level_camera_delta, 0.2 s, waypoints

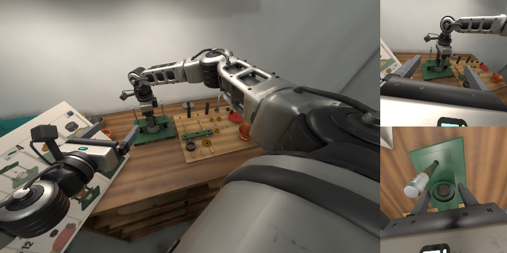R -186 412 470, 0 100 0, -28 0 96, 68. L -208 260 260, 10 17 98, 99 0 -10, 106. Base. Head -44 44. Camera 501, 0 69 72, 100 0 0

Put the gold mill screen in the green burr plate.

R500484500 L500500500 B500500500
